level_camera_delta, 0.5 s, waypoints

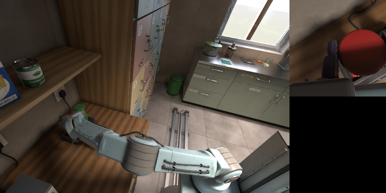R -363 595 478, -69 49 53, 61 -1 80, 57. Base. Camera 748, 8 62 78, 99 -12 0

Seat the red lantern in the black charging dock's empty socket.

R500500500499500499490 B500499500
